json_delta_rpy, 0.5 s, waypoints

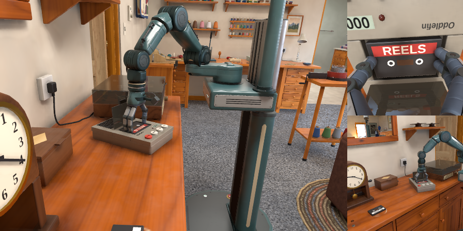R 426 295 902, 1 2 -100, 45 89 2, 78, tips 0 -47 122, 10 45 123, -10 47 123. Camera 296 1136 1237, 0 -94 -33, -100 -1 4

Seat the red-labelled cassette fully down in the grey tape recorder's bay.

{"arm": {"position": {"x": -2.5, "y": 2.1, "z": 29.2}, "rotation": {"roll": -0.9, "pitch": 0.4, "yaw": 0.0}, "grip": 1.00, "thumb": {"thumb_x": 0.0, "thumb_y": -20.5, "thumb_z": -1.1}, "index": {"index_x": 0.0, "index_y": 17.8, "index_z": 0.1}, "middle": {"middle_x": 0.0, "middle_y": 15.8, "middle_z": 0.2}}}
